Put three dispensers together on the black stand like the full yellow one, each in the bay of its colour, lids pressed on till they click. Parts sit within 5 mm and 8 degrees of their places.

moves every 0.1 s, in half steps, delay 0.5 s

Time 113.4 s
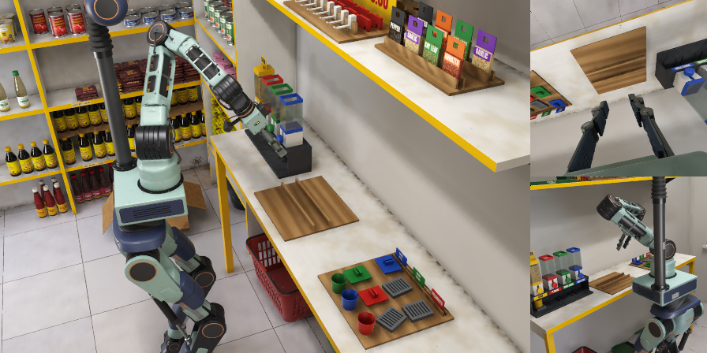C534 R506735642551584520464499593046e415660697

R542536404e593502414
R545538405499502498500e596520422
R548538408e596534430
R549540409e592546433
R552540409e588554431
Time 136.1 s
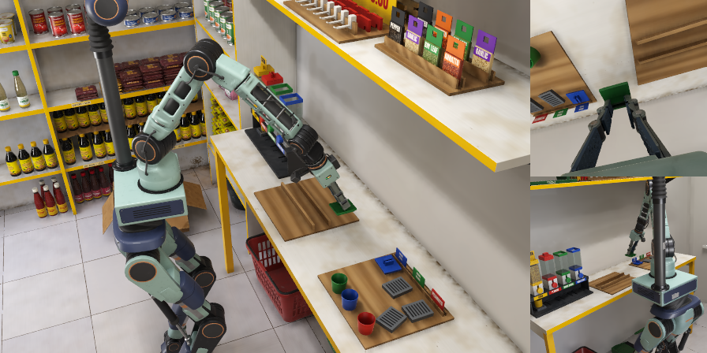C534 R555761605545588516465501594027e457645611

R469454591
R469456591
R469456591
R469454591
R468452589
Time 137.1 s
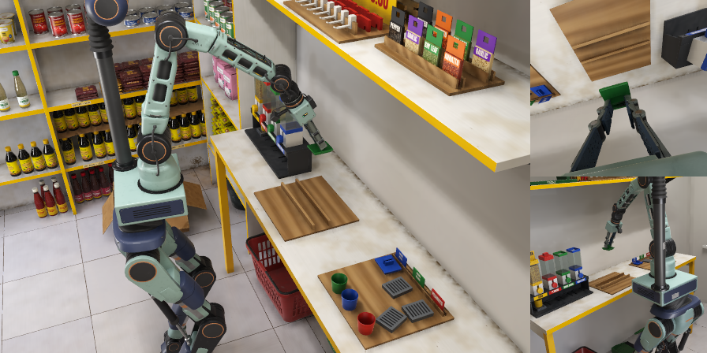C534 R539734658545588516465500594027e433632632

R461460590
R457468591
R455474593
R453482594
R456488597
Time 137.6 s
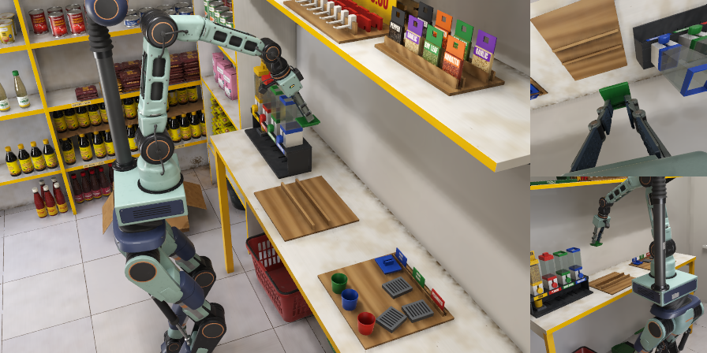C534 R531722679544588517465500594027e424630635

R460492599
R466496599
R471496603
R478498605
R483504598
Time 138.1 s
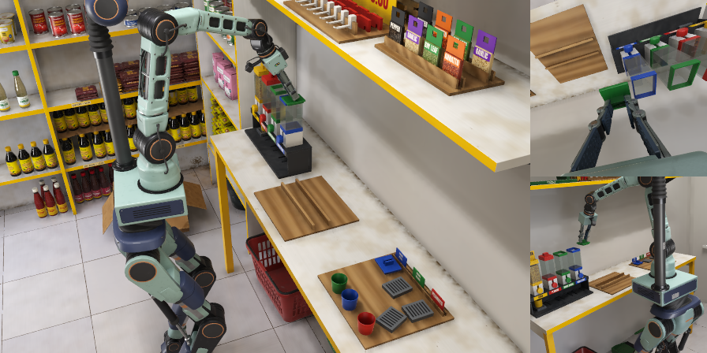C534 R518714707544588517465500594027e423630639

R487512578
R493518553
R496512527
R499504508
hold
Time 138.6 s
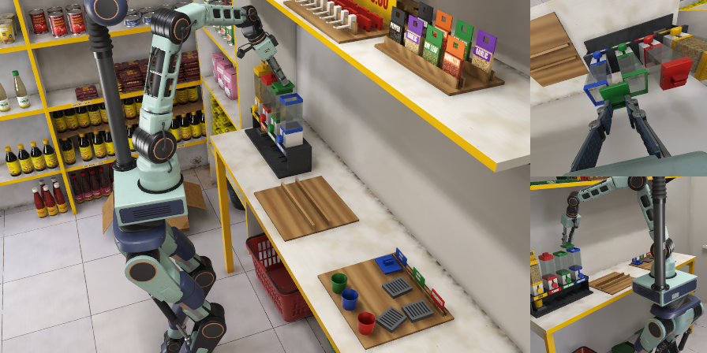C534 R510713735544588517465500594027e430634650

hold
R503506500
R504514502
R503518500
R500516500
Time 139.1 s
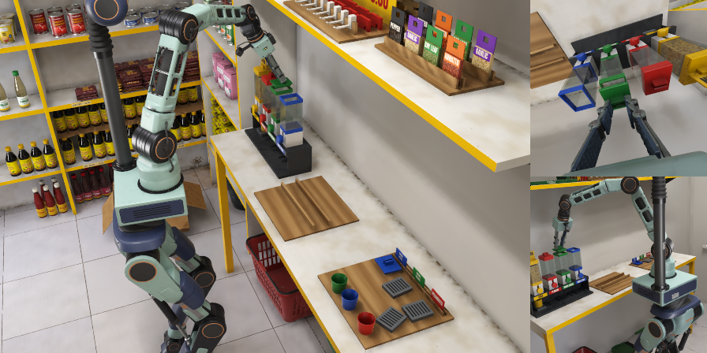C534 R509715745544588517465499594027e434637658

R500514500
R500518500
R500536500497500503500
R499556498492500506500
R502562499
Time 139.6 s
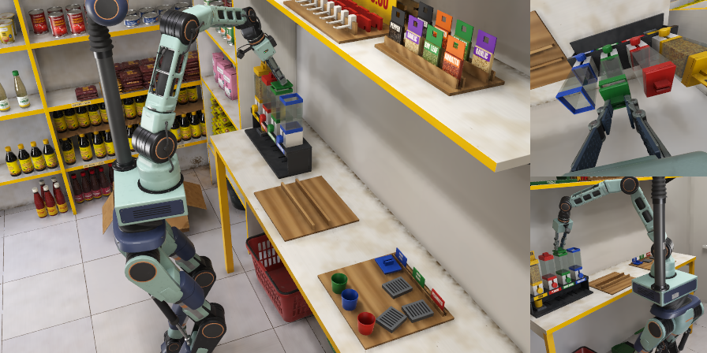C534 R509718745544588517465499594027e434638659

hold
hold
R503542500494500505500
R503526500495500504500
R503512500498500501500
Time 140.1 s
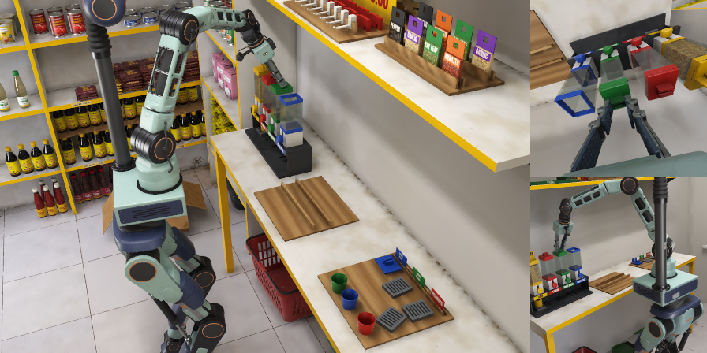C534 R509720745545588517464500593027e435638660

R503500500500500500500
R503496500
R501492502
R500492500
hold
hold
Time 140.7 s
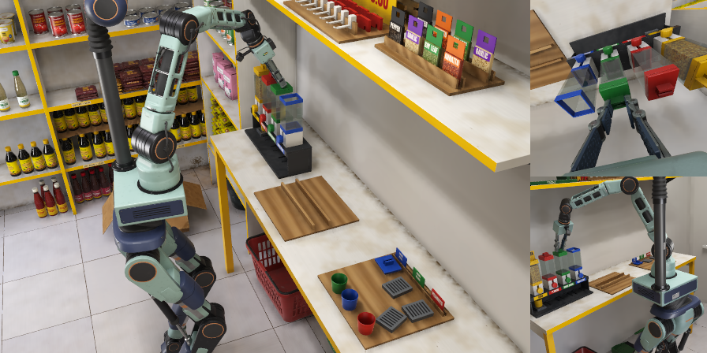C534 R509720745545588517464500593027e434638659

R500504500
R500508500500500500512
hold
R500502500
hold
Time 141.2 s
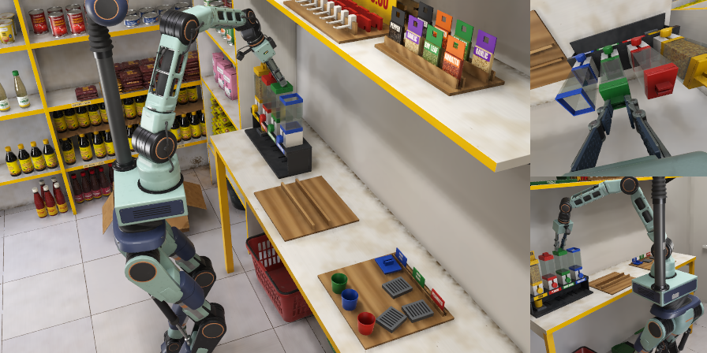C534 R509719745544588517464500593027e434638659

R497498500
R489482496
R484464490502502499500
R492464472502510499500
R509480451499518498497
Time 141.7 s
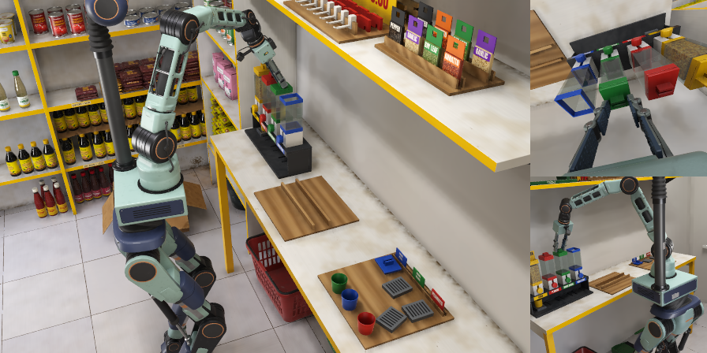C534 R509720745544588517464500593039e435638659

R530496427499522498500
R545504410502522499500
R551510402502522499500
R554514402499522498500
R558520407499522498500
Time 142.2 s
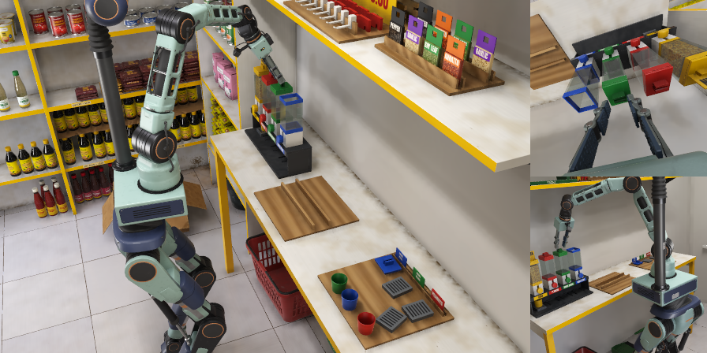C534 R507715743545588517466499594039e431636656

R559520409499522498500
R560524410500524497500
R560530410500526497500
R560534413499524498500
R557536413499524498500
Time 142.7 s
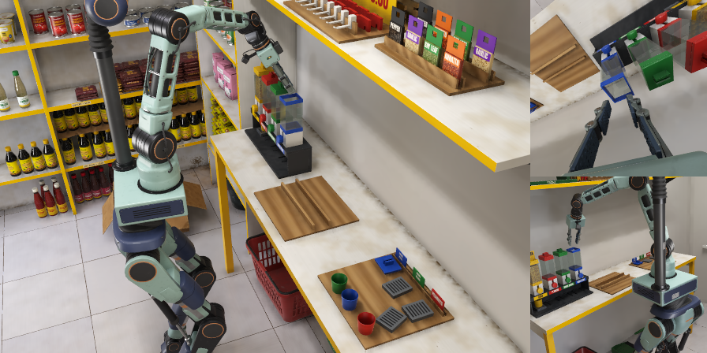C534 R518716719549587507487499599036e429633649

R556540414500526497500
R553544414499526496500
R553544414497526497500
R550544414499526498500
R550546411499526498500
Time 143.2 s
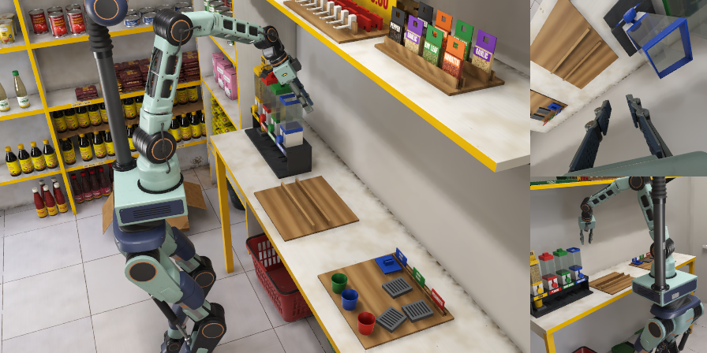C534 R532722696551586497507499600036e433634647

R549544412499526496500
R549544412499526496500
R548544410497526497500
R546544409499526498500
R545544410499526498500
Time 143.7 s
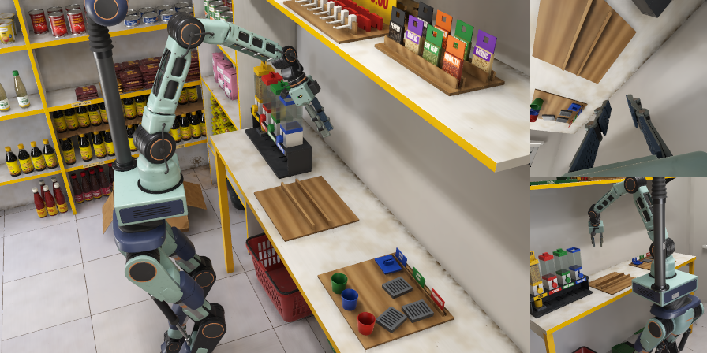C534 R547733673550585485531499595036e442637648

R543542409497524497500
R543544409497526497500
R542544407497526497500
R541544408497524497500
R539544407497524497500
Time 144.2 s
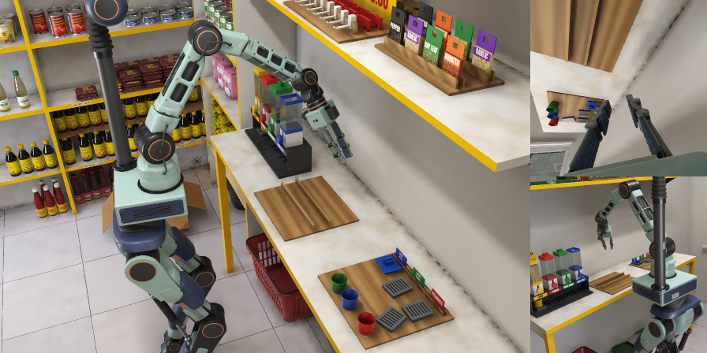C534 R560746648546584472553500585036e455644650

R537544407499524498500
R534544406499524498500
R534544406497524497500
R535544408497524497500
R534546404497524497500
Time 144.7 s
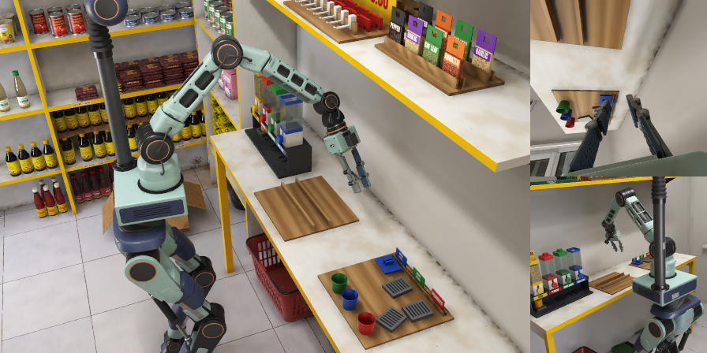C534 R573759621538583459573500568036e471656649

R531548406497522497500
R528548412497522497500
R521546435499520498500
R512540461499518498500
R506522485
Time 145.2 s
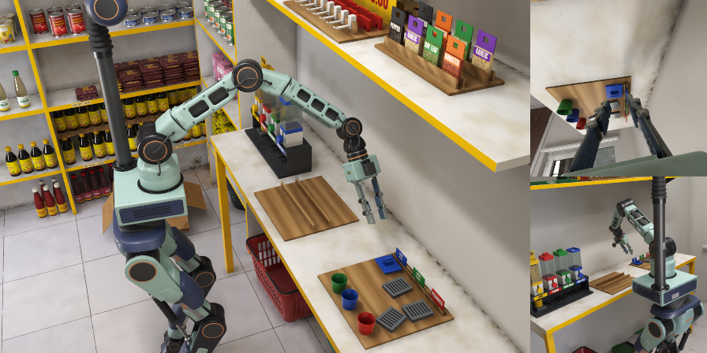C534 R581770598529582451586500551036e486673642

hold
R500498500499500498500
hold
hold
R501520504500498500500
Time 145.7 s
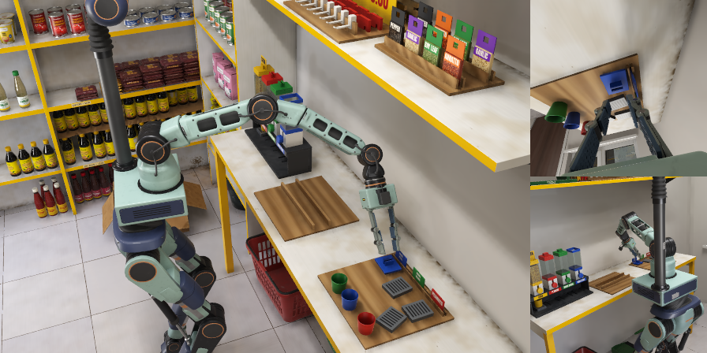C534 R588783575518581444595500530036e496694631

R501540507502496499500
R500546506500496500500
R498534501500498500500
R498518501
hold
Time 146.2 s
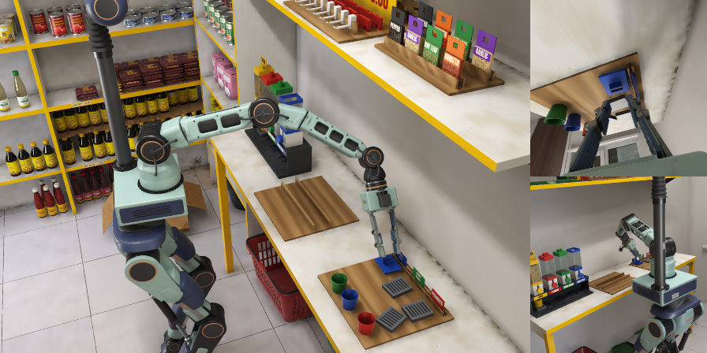C534 R588784575517581443596499529036e496696631

hold
R500500500500500500483
hold
hold
hold
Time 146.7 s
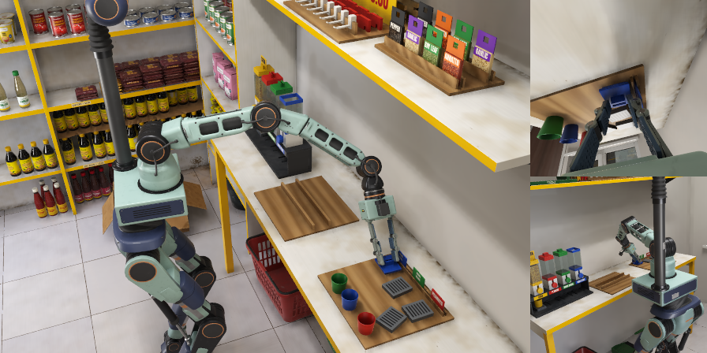C534 R588793576519581444595499531036e497700632

hold
hold
R500498500
R500490500
R502478499
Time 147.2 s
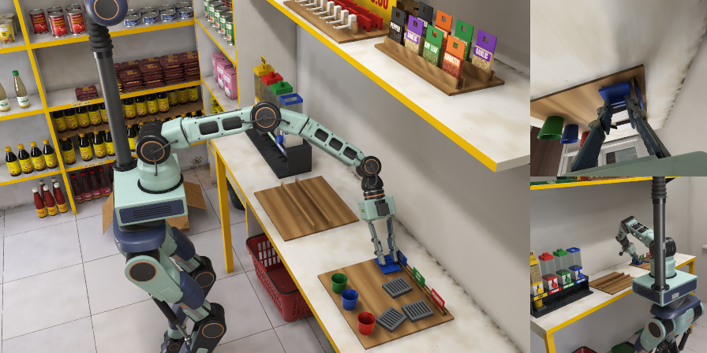C534 R588793576519581444595499531027e497700632

R500466500e495476491
R500466500500500500490e495476491
R500480500e496486495
R500494500e498496501
hold
hold
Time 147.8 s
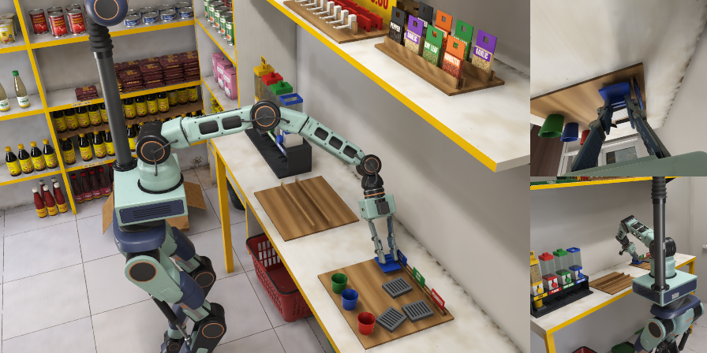C534 R588792576519581444595499531027e497698632

hold
hold
R492478512500490500500
R482456531500482500500
R469440557500476500500
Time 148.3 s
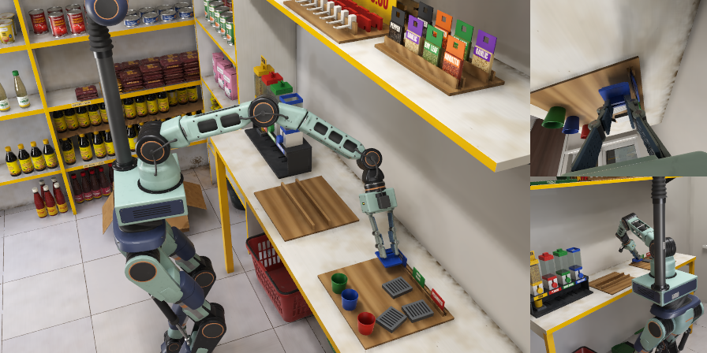C534 R588786575519581444595499531027e496695631

R459444576501474502500
R454446585501474502500
R454448588500476503500
R455450590500476503500
R457450591500474503500
R454450588500474500500
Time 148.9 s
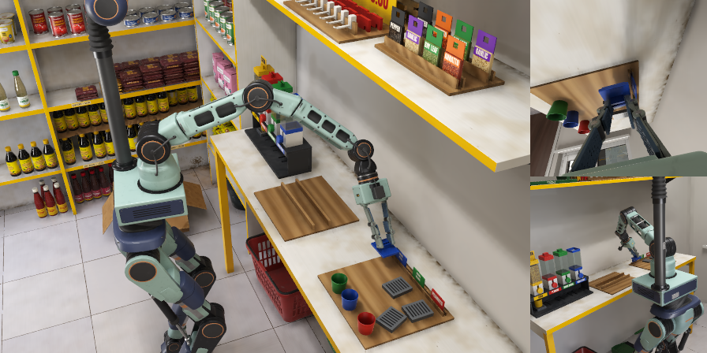C534 R586780580525580446592498539027e491681636

R455452590500474500500
R457452591501472502500
R457452591500472503500
R455450590500472503500e434452493
R457450591500472500500e434458487
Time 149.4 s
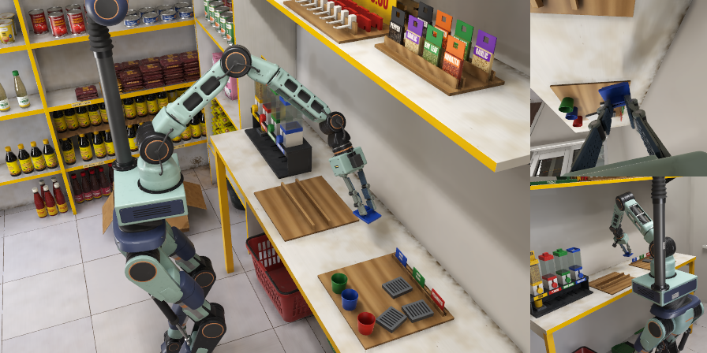C534 R574766604537581454579499561027e474659648

R457452591500472500500
R455452590501472502500
R455452590501472502500
R457452591500470503500
R457452591498470501500
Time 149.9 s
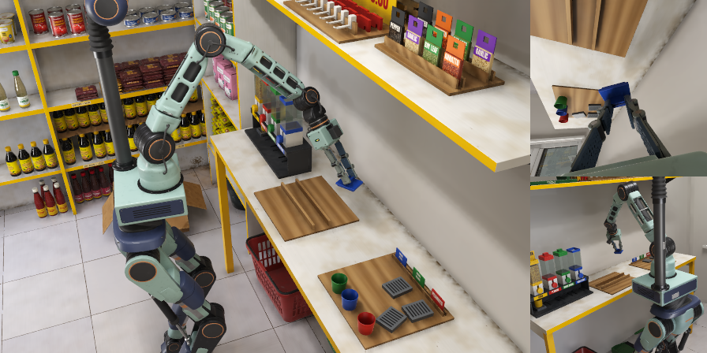C534 R561751631548581466558499581027e455644651

R457452591500472500500
R455452593500472500500
R454454591501472502500
R455452593501472502500
R457452591500472500500
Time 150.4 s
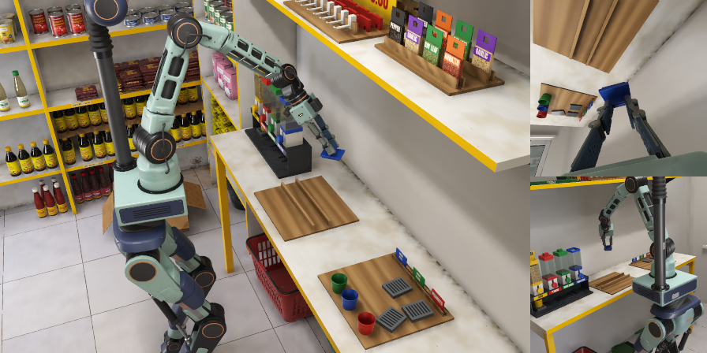C534 R549738656556581480534499594027e439636647

R455454593500472500500
R455458593501472502500
R455464595501472502500
R453470597500474500500
R453480597500474500500
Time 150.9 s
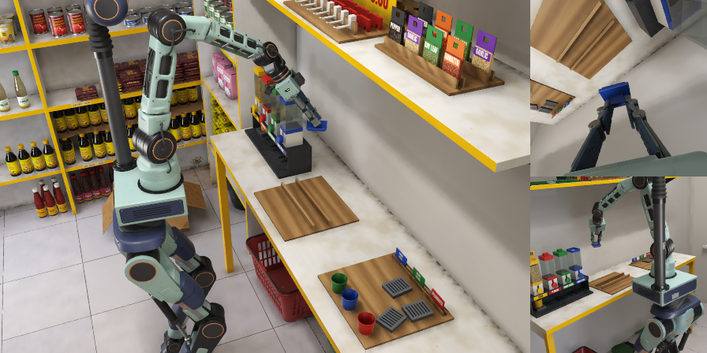C534 R537725681559581495509500600027e427632643

R457492591500474500500
R469506568503476500500
R481514542503480500500
R492514515501488502500
R498506504500496500500
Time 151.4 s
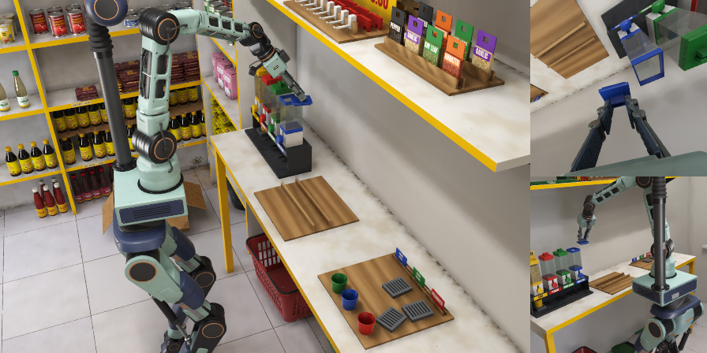C534 R526715704558581509485500599027e423631642

hold
hold
R500508500
R500518500
R500520500
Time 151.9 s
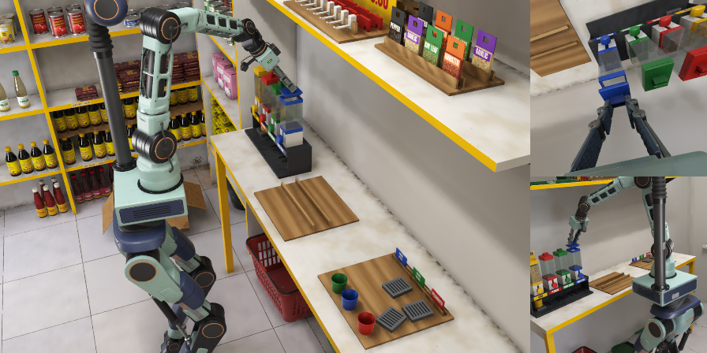C534 R517715722555581521465499594027e423631644

R502518499
R502514499
R500516500
R499532498497500503500
R499552498494500508500
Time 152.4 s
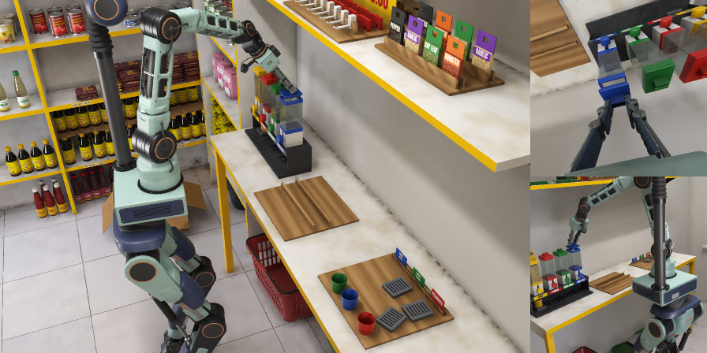C534 R517716722555581521465499593027e424631645

R499556498
R499556498
hold
hold
R499540498495500507500
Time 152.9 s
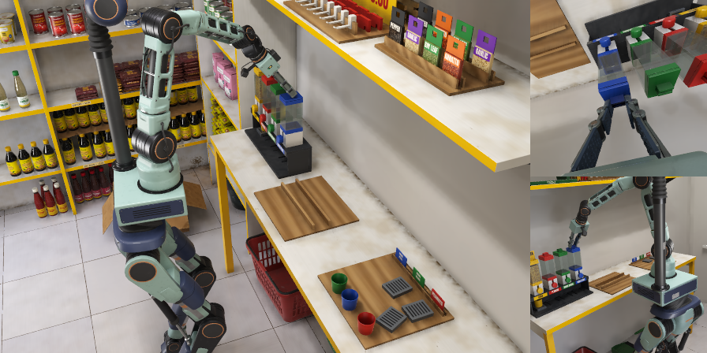C534 R517720722556580522464499593027e425632646

R500522500497500505500
R500510500498500504500
R500498500498500501500
R500494500
R500490500
hold
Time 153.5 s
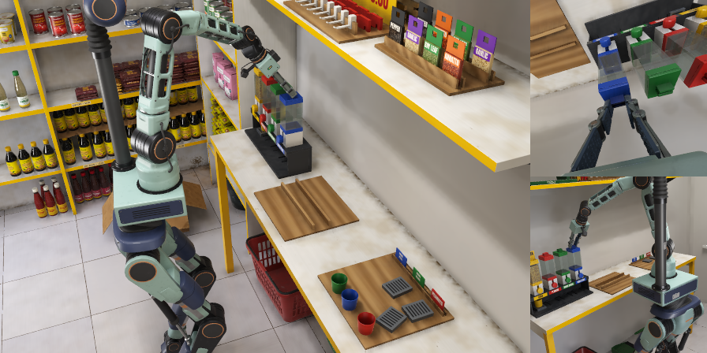C534 R517720722556580522464499593027e425632646

R499496498502500499500
hold
hold
R500500500
hold
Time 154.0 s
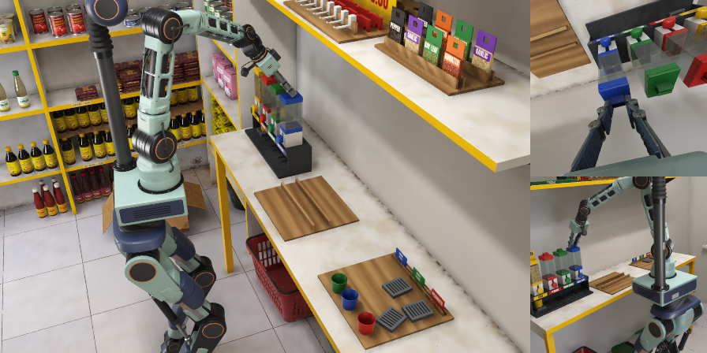C534 R517719722555581521464500593027e424632646

R500504500
R500508500500500500512
hold
R500502500
hold
R499500498
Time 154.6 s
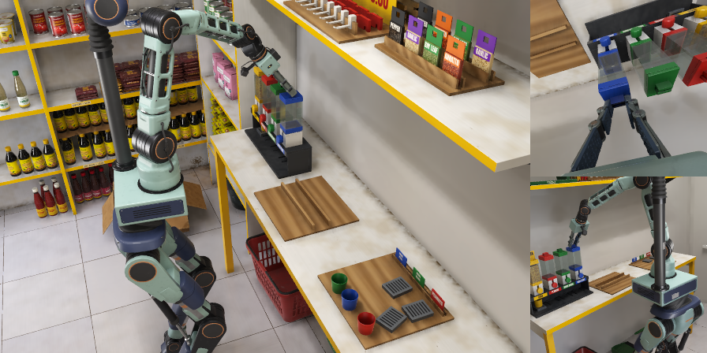C534 R517719722556580522464499593027e424632645

R492488496
R484474493
R478468492
R482468494
R493470498
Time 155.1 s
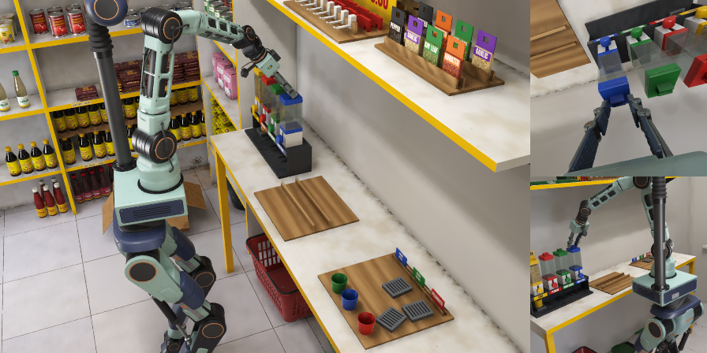C534 R517720722556580522464499593039e424632646

R501472502
R504484502
hold
hold
hold
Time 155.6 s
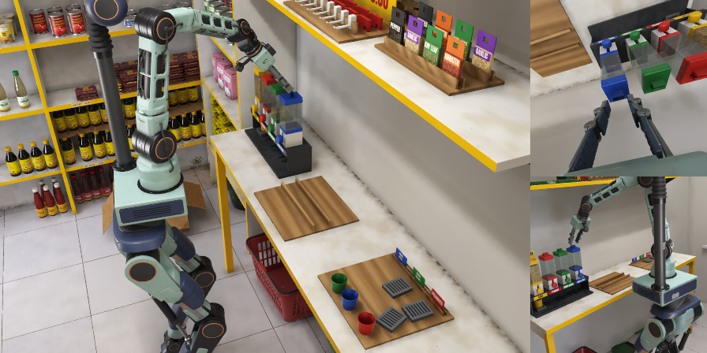C534 R513713721556580522464499593039e420630642

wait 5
B500499500
B502494500
B505487500
B508480500
B510474500
B512470500
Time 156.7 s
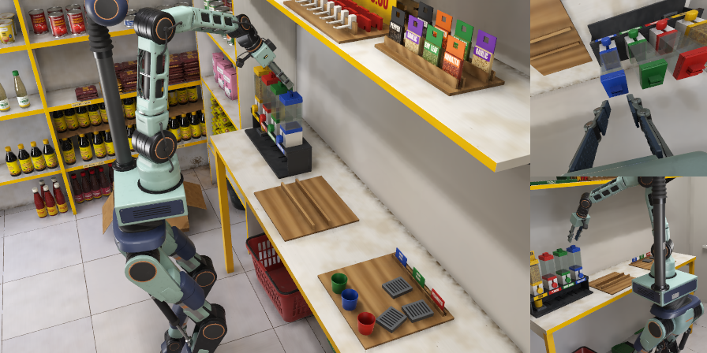C534 R514710721556580522464499593039e420630641

B513467500
B513466500
B513467500
B513469500
B512471500
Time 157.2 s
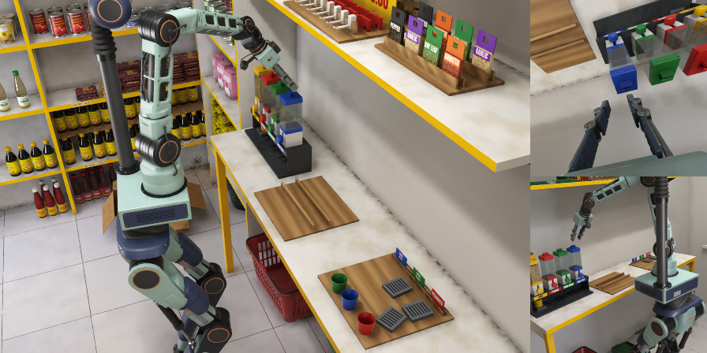C534 R517710715556580522464500593039e425630634

B510475500
B507481500
B505488500
B502495500
hold
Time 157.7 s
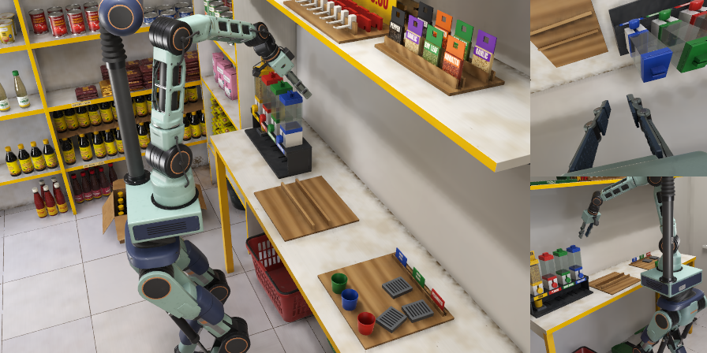C534 R529710698556580522464499593039e436630618

hold
hold
hold
R513502476500500500537
R527506448
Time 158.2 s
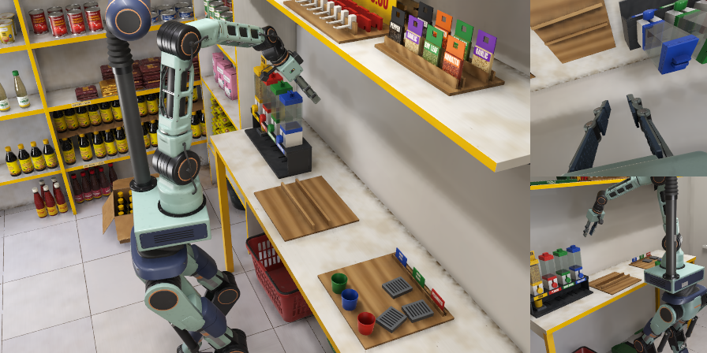C534 R535710690556580522464499593039e442630610

R538516424
R544526413502500499500
R546532409
R548536408
R546538409
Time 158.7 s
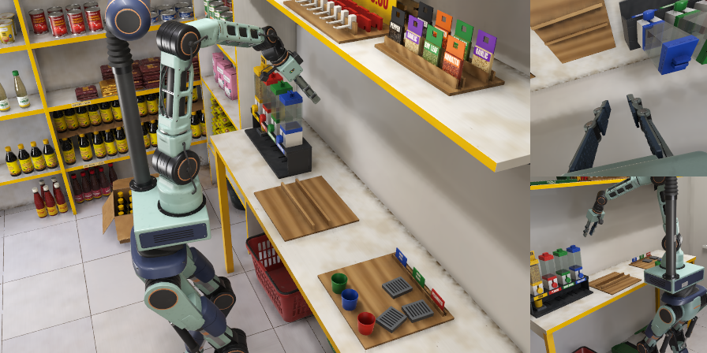C534 R536710689556580522464500593039e441630610

R546538409499500498500
R546538409
R546540409500500497500
R548540410
R546538409
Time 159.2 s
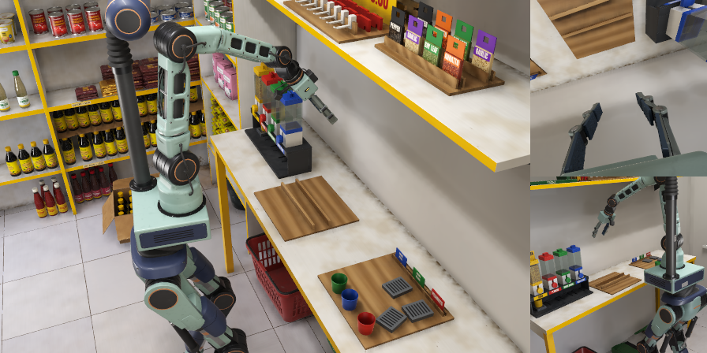C534 R546716668556580522464499593076e440630605

R546538409
R546538409
R548540410500500497500
R546540412
R546538409500500497500
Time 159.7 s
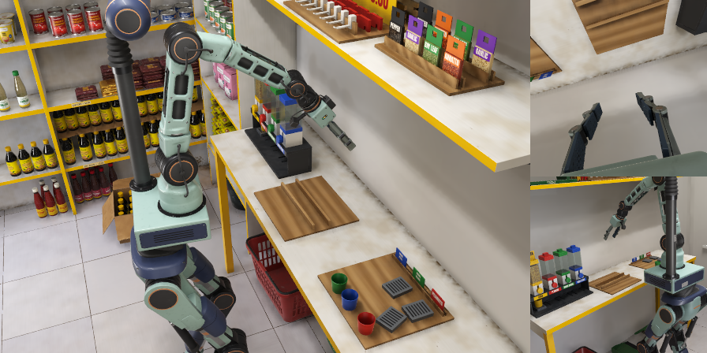C534 R560728641558579523464499593076e446630604

R548538410
R548538410
R548540410500500497500
R546538409e552534453
R546538409
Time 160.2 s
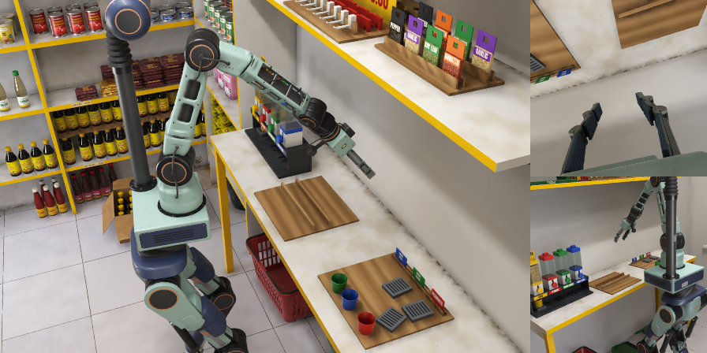C534 R573738616558578522465500594076e460634598

R548540410500500497500
R546540409
R546538409
R546538412
R548540410500502497500
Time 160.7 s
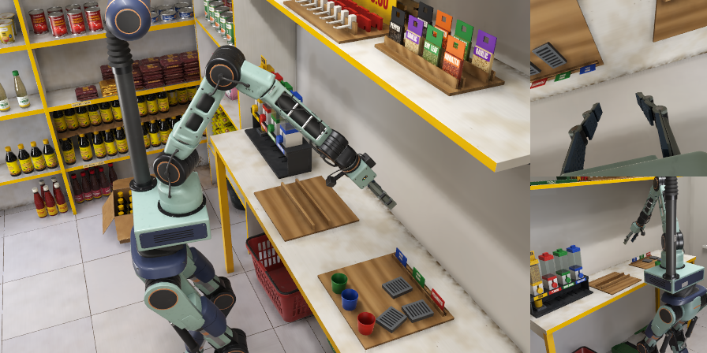C534 R585749591559577523464500593076e475642585

R548540410
R546540409
R546540409500500497500
R546542412
R543544417499502496500
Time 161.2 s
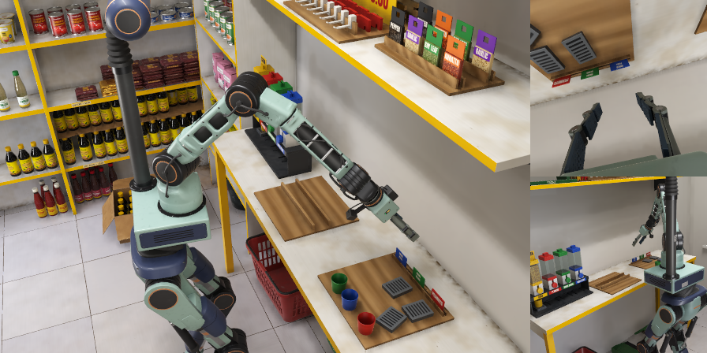C534 R598760566560577523464500593076e488655572

R534542438
R522538458
R512522480
hold
hold
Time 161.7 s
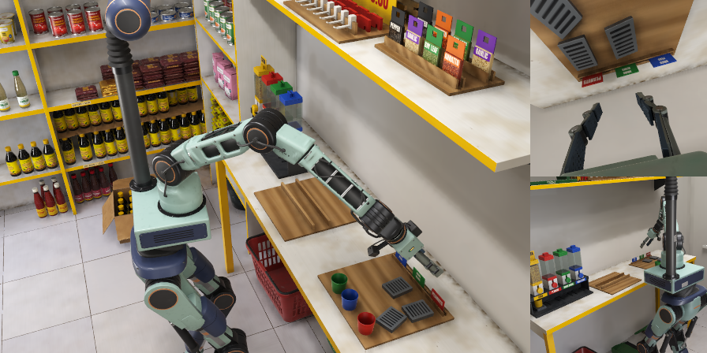C534 R609770544561576524464499593076e499675559

hold
hold
hold
R501500502
hold
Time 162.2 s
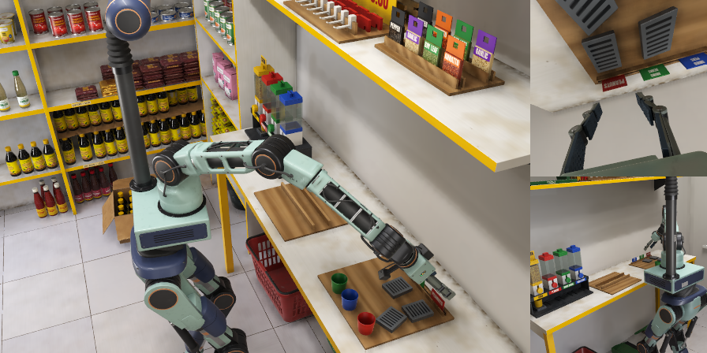C534 R615779532562575523464500593076e503688554

hold
hold
R499520498e504510502
R496538495500502500500e506518498
R497550497e505524493
R497546497e505526491
